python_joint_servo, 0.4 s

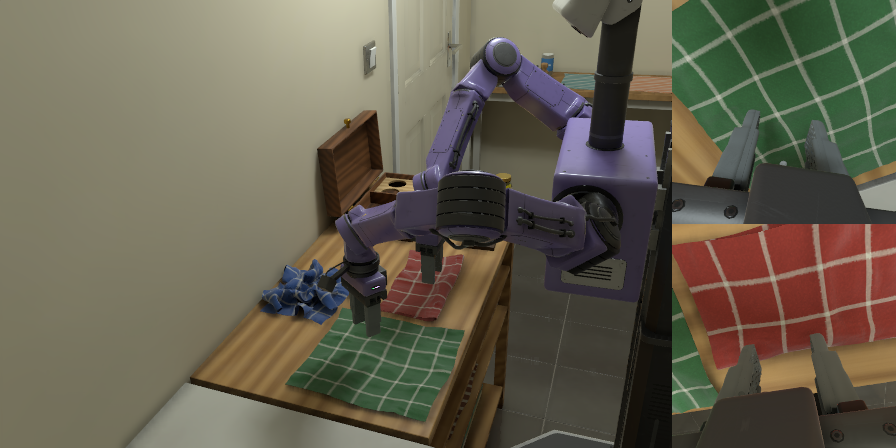R joints 132 -2 52 107 -34 -57 96, 377 45 870, 1 0 -100, -4 -100 0, 46. L joints 141 49 26 115 -47 -72 -68, 452 279 875, -2 0 -100, -77 64 2, 43. Torso joints 687. Base. Camera 63 1287 1642, 36 -82 -45, -93 -37 -7
right.servo_j([2.302, -0.039, 0.907, 1.863, -0.601, -1.002, 1.683])
right.gripper.move(0.046)
left.servo_j([2.455, 0.850, 0.455, 2.004, -0.818, -1.251, -1.188])
left.gripper.move(0.043)
torso.move(0.687)
base.move(0.000, 0.000, 0.000)

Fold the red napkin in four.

right.servo_j([2.300, -0.117, 0.947, 1.830, -0.599, -0.999, 1.751])
right.gripper.move(0.043)
left.servo_j([2.308, 0.716, 0.626, 1.952, -0.795, -1.239, -1.409])
